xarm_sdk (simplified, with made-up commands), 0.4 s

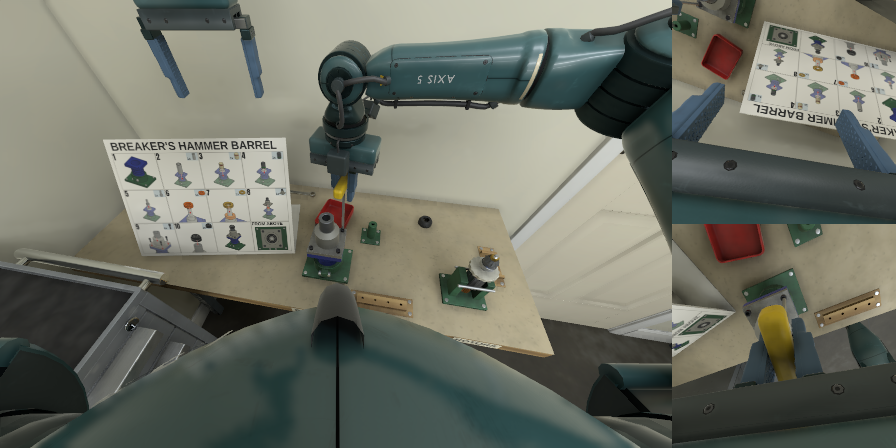R 450 -14 233, 1 -1 -100, -34 -94 1, 17. L 499 185 407, 0 0 -100, 0 100 0, 110. Base. Head 0 50. Camera 106 0 544, 64 0 -77, 0 -100 0
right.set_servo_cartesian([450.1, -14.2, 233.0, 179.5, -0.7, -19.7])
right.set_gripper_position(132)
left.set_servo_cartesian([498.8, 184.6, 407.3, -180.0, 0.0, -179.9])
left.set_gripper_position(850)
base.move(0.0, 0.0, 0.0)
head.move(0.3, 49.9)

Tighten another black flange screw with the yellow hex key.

right.set_servo_cartesian([450.0, -12.6, 232.8, 179.0, -0.5, 32.2])
right.set_gripper_position(2)
left.set_servo_cartesian([498.9, 184.5, 407.2, -180.0, 0.0, -179.9])
head.move(0.2, 49.8)
